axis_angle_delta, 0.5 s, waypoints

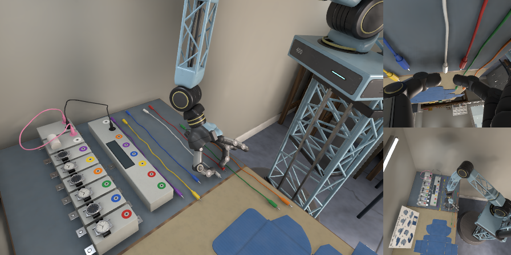R 504 176 29, -39 44 -81, -86 -49 15, 21, tips 0 -23 158, 30 125 157, 0 21 160, -30 124 157. Base. Camera 756 662 612, -22 -76 -61, -97 21 9

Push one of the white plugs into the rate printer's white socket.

position: 0.0 0.0 -1.3; thumb: 0.0 -0.1 0.0; index: 0.0 0.0 0.0; middle: 0.0 0.0 0.0; ring: 0.0 0.0 0.0
base: 0.0 0.0 0.0
